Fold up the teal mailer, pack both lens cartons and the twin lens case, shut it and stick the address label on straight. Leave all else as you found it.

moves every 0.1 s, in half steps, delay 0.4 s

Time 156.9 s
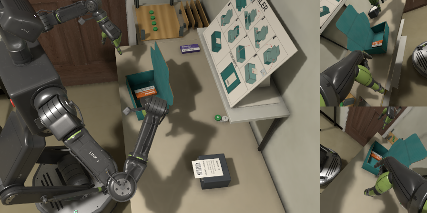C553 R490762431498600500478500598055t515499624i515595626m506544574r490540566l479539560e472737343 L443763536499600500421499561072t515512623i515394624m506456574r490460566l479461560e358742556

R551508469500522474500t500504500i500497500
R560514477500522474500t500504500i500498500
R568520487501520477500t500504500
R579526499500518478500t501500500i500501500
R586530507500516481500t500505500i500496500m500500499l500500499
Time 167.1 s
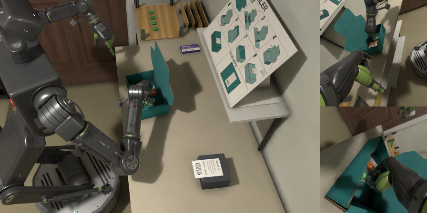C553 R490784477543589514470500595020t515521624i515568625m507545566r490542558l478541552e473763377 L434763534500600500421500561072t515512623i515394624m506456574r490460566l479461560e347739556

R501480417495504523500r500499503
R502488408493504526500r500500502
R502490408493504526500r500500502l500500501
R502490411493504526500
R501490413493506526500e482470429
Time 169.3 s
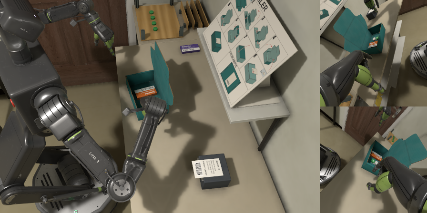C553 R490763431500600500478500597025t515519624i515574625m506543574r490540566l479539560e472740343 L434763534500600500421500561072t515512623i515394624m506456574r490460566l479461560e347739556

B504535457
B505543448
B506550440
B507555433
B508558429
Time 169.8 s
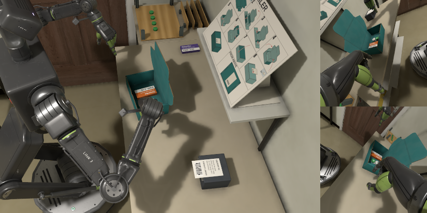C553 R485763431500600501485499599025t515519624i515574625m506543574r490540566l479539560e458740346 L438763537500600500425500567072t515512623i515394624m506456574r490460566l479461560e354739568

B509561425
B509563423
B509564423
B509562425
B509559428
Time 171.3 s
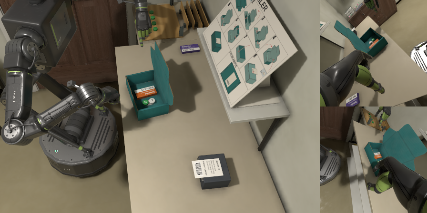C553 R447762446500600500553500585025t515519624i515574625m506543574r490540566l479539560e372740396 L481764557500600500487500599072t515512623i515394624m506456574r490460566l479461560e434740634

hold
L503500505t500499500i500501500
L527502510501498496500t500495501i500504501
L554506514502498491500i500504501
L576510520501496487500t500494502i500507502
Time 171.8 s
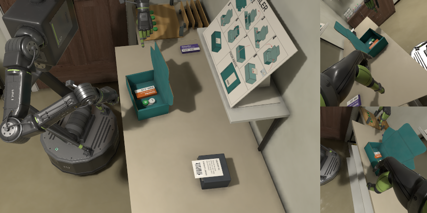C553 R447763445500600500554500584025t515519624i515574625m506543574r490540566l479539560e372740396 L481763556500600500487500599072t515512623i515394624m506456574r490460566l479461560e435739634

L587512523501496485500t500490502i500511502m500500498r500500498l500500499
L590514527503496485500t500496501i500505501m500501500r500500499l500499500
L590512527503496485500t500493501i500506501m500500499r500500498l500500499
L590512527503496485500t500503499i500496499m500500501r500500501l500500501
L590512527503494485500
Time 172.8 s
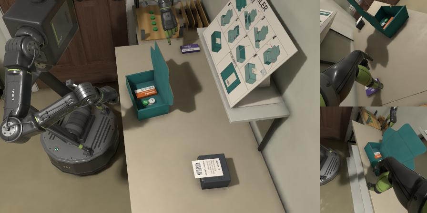C553 R447763445500600500554500584025t515519624i515574625m506543574r490540566l479539560e372740396 L521770568519598504481500598059t515503625i515403626m506457574r490460566l478461560e447741622

L542530513
L520516508
L505502503
hold
L498498500
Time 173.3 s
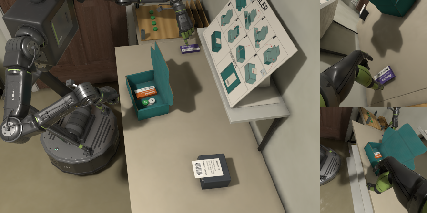C553 R447763445500600500554500584025t515519624i515574625m506543574r490540566l479539560e371740396 L541778574526596505479500598060t515504625i515402625m506457574r490460566l478461560e456740611

L500502500t500496500i500505500
L507524503
L514546507t500496500i500505500
L516556507t500496500i500505500
L516556507t500496500i500505500
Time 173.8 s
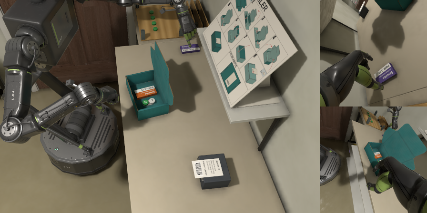C553 R447763445500600500554500584025t515519624i515574625m506543574r490540566l479539560e371740396 L543779575527596506479500598060t515504625i515402625m506457574r490460566l478461560e456740610

L513546503i500505500
L509532502t500497500i500505500
L502514502t500496500i500505500
Li500505500
L498498500t500497500i500505500
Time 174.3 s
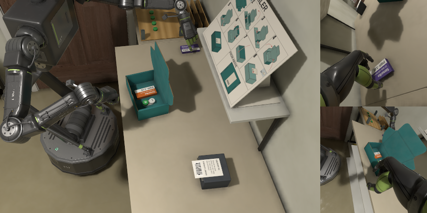C553 R447763445500600500554500584025t515519624i515574625m506543574r490540566l479539560e371740396 L547793577526596505479500598048t515497625i515412625m506457574r490460566l478461560e459741602

Lt500497500i500505500
L498498500t500497500i500505500
Lt500497500i500505500
Lt500497500i500505500
Lt500496500i500505500
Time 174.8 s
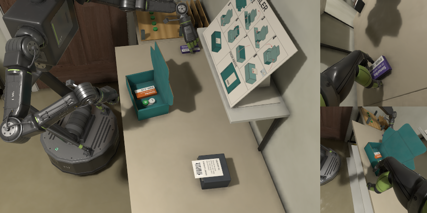C553 R447763445500600500554500584025t515519624i515574625m506543574r490540566l479539560e371740396 L548796577527596506479500598040t515493625i515419625m506457574r490460566l478461560e460741601

Lt500496500i500505500
Lt500498500i500503500
Lt500493499i500508498m500500498r500500498l501500498
Lt501487499i501513497m500500497r500500497l501500497
Lt501485498i501514497m500500497
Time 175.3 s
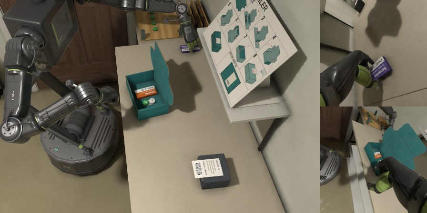C553 R447763445500600500554500584025t515519624i515574625m506543574r490540566l479539560e371740396 L548796577527596506479500598034t515489625i515425626m506457574r490460566l478461560e460741601

Lt501483498i502514497m500500497r500500497l501500497
L498494500m500500497r500500497
L498472500i502515497m500500497l501500498
L496446499m500500497r500500497l500500498
L481426496
L461414490t501485498m500500497r500499497l500500498
L445414484e470498558
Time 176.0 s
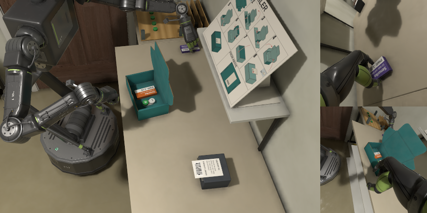C553 R447763445500600500554500584025t515519624i515574625m506543574r490540566l479539560e371740396 L548795577527596506479500598032t515488624i516427625m506456569r490460562l479461556e460741601

L434422478m500500497r500499498l500499498e468494558
L419440469e463502553
L409460461498498500500
L404478456m500499499r500499499l500499499
L404490454498498502500
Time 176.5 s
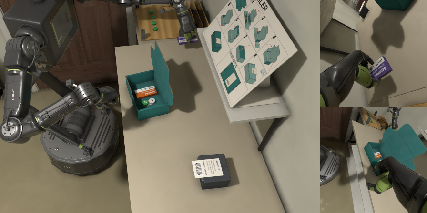C553 R447763445500600500554500584025t515519624i515574625m506543574r490540566l479539560e371740396 L539775574527596506479500598032t515488624i516427625m506456565r490459558l479461553e453740615

L404496454
L403496452498498502500m500499500r499499499l500499499
L402494454
L402494454500498500500
L404494454500498500500
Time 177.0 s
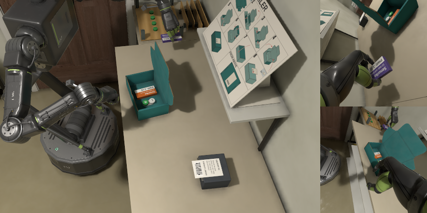C553 R447763445500600500554500584025t515519624i515574625m506543574r490540566l479539560e372740396 L512767561527596506477500597032t515488624i516427625m506455563r490458557l478459551e442743627

L405496452
L410496444500498502500
L420496434
L442498417498498500500
L470498404498496500500
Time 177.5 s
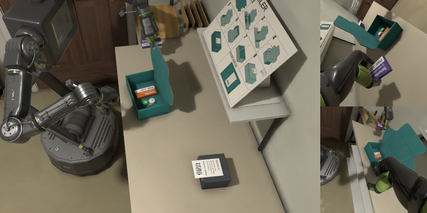C553 R447763445500600500554500584025t515519624i515574625m506543574r490540566l479539560e372740396 L488766549527596507476500597032t515488624i516427625m506455563r490457556l478458550e436745630

L500500398
L520502399500498502500
L533502400500498500500
L537500401500498500500
L538500403500498500500
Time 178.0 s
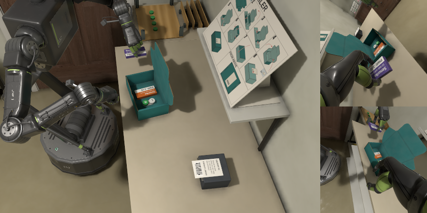C553 R447763445500600500554500584025t515519624i515574625m506543574r490540566l479539560e372740396 L474766524527596507473501596032t515488624i516427625m506455563r490457556l478458550e446754610

L537506408500498498500
L528534426498498498500
L522562450498498498500
L512576479
L503574497
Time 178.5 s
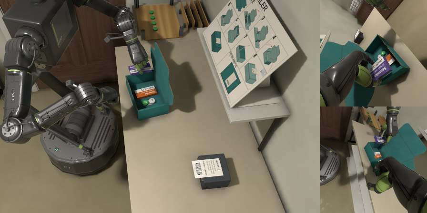C553 R447763445500600500554500584025t515519624i515574625m506543574r490540566l479539560e372740396 L484768497526596509470499596032t515488624i516427625m506455563r490457556l478458550e456755582

L499562504
L499544504
L500530502
L498520502
L498508502
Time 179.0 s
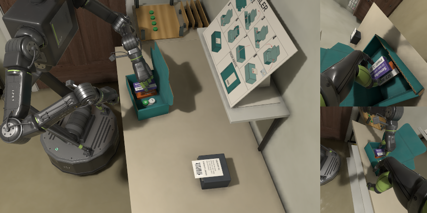C553 R447763445500600500554500584025t515519624i515574625m506543574r490540566l479539560e372740396 L487785490526596509470499595032t515488624i516427625m506455563r490457556l478458550e451761579

hold
hold
R520498506 Lt500488499i501511498
R543498509 L498496502t500496500i500504500
R562498511 L500482502t500501500i500499500
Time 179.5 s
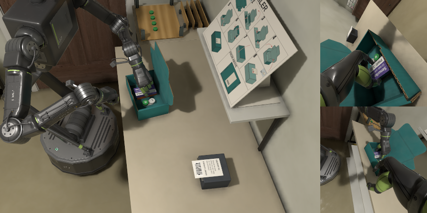C553 R447763445500600500554500584025t515519624i515574625m506543574r490540566l479539560e372740396 L487791490526596508470500595032t515488624i516427625m506455563r490457556l478458550e449762579

R566498512 L500464502t500503500i500497500
R562498511 L498442502t500505500i500495500
R549498509 L497426503t500516500i500480500m500501505r500500503l501502504
R526498506 L497412503t500512500m500502507r500501504l500501503
R507498505 L496410509t500506500i500487500m500502507r500502507l501502506
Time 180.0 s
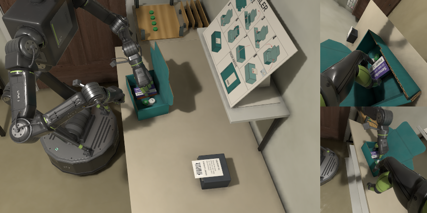C553 R457763446500600500554500584025t515519624i515574625m506543574r490540566l479539560e385745401 L487789490526596508470500595035t515490624i515425625m506455563r490457556l478458550e451761579

L496440546499502504500m500500506r500501504l500501503
R497496503498500500500 L495476587498506511500m500500504r500499504l501502503
L494490610497508513500t500499500i500501500m500500503r500500502l501501503
L495492614497508513500m500500502r500500502l501500502
L494492612497508513500
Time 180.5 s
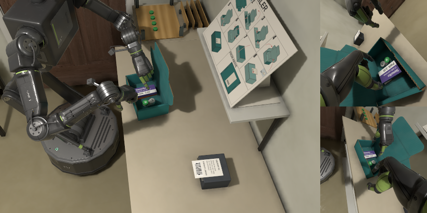C553 R466763448500600500554500584025t515519624i515574625m506543574r490540566l479539560e392746403 L487768491526596508470501595056t515502624i515405626m506457570r490459561l478460555e457754579

L492494608499510513500r500501501l500499501
L492494608499510515500r500501501l500500501
L494494612497508515500l500500501
L494492612497508513500r500500501
L494494608499508513500
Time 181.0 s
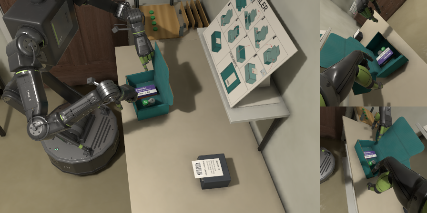C553 R466763448500600500554501584025t515519624i515574625m506543574r490540566l479539560e392746403 L485765520516599503477500597055t515501624i515406626m506457574r490459565l479461558e450752606

L495494597499506513500
L496494581498506511500e462478548
L496496548
hold
hold
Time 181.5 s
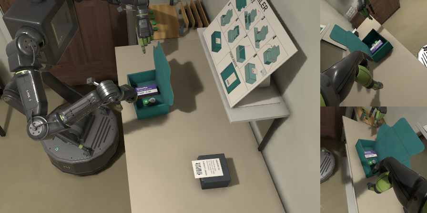C553 R466763448500600500554500584025t515519624i515574625m506543574r490540566l479539560e392746403 L482764549504600501485500599055t515501624i515406626m506456574r490460566l479461559e438745629

hold
L498498500
R498498500
hold
R500498498
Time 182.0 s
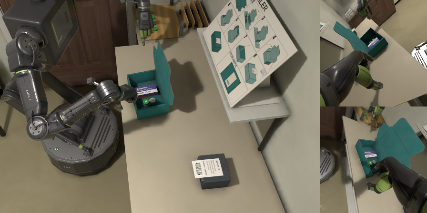C553 R466763448500600499554501584025t515519624i515574625m506543574r490540566l479539560e392746403 L482763558500600500487500599055t515501624i515406626m506456574r490460566l479461560e435743632

hold
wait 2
B500497502
B500490509
B501480519
L496496493500500500500 B501470530
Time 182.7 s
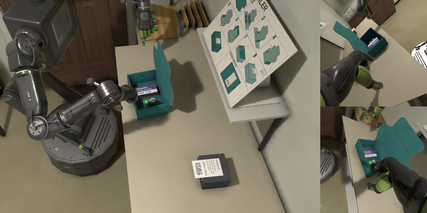C553 R466763448500600499554501584025t515519624i515574625m506543574r490540566l479539560e392746403 L482763558500600500487500599055t515501624i515406626m506456574r490460566l479461560e435743632

B502461539
B503452546
B503446552
B503442556
B504439559
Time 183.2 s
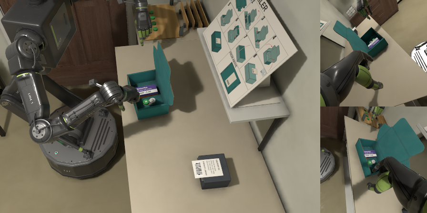C553 R470763445500600499548501588025t515519624i515574625m506543574r490540566l479539560e400745393 L478763556500600499480501598055t515501624i515406626m506456574r490460566l479461560e423743624

B505438560
B505439560
B504442557
B503447552
B502454545
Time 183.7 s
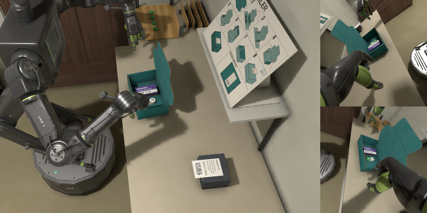C553 R481763436500600499528501596025t515519624i515574625m506543574r490540566l479539560e425746370 L465763546500600500460500592055t515501624i515406626m506456574r490460566l479461560e397743601

B502461538
B501470529
B501480520
B500490510
hold
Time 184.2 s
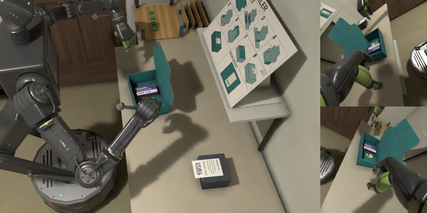C553 R493763429500600500509500600025t515519624i515574625m506543574r490540566l479539560e450746356 L457763534500600500443500582055t515501624i515406626m506456574r490460566l479461560e379743578

hold
hold
L499498497
hold
hold
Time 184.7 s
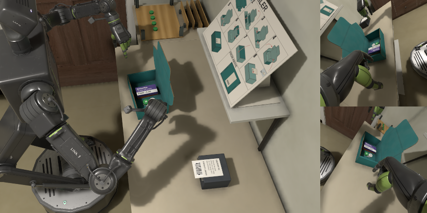C553 R496763429500600499504501600025t515519624i515574625m506543574r490540566l479539560e455746353 L454763532500600500439500579055t515501624i515406626m506456574r490460566l479461560e376743572

hold
hold
R500486506510490495500t500491500i500509500 L509486497495512490500t500495500i500504500
R504474514518478491500t500486500i500514500 L523474495489524482500
R505470516523474488500 L528470492488528479500
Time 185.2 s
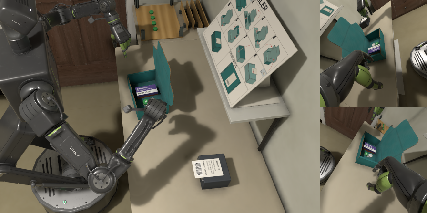C553 R496763429500600499504501600025t515519624i515574625m506543574r490540566l479539560e455746353 L454763532500600500439500579055t515501624i515406626m506456574r490460566l479461560e376743572

R505472516523474488500 L528470492488528477500t500497500i500502500
R505472516523474488500 L527472494488526477500t500486500i500513500m500500498r500500498l500500498
R505470516523474488500 L527472494488526477500t500495500i500504500m500500499r500500499l501500500
R505472516522476490500 L527472494490528478500t501485499i501514499m500500498r500500498l501500498
R505472516522476490500 L527470494490528480500t500507500i500494500m500500501r500500501l500500501
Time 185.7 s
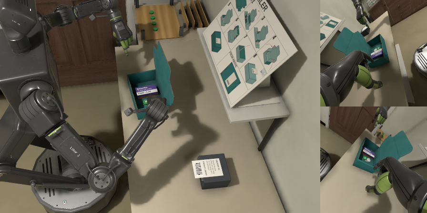C553 R497758432506599513488488598044t515507624i515587625m506543574r490540566l479539560e455747355 L460758530512599491454513588048t515496624i515410626m506456574r490460566l479461560e381745570

R505472516523474488500 L528472492488526479500l500500501
R507472517521474488500 L528472492488528479500
R507474517520474490500 L527474494488528477500m500500501
R507476517522474490500 L527476494488526477500
R508480515522474490500 L527478496488526479500
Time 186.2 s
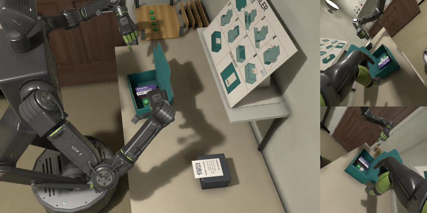C553 R500750438510593536463470588045t515505624i515588625m506543574r490540566l479539560e457749360 L468751528528593475483530594035t515487625i515418626m506456573r490460565l479461559e390748567

R514482517520476490500 L530478497490526480500
R529480526515484492500 L550480495494520486500
R547480538508490496500 L567482494497512491500
R553486538503496497500 L570488497
R547494530 L559494500
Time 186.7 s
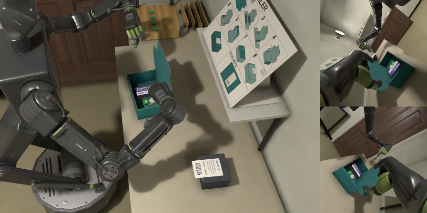C553 R502744443508582556439459568045t515505624i515588625m506543574r490540566l479539560e462749369 L477744526537582457514541590046t515495625i515412626m506456574r490460566l479461560e403747561

R525498514 L532496500
R505498504
R496496499
R496496499500500500500
hold
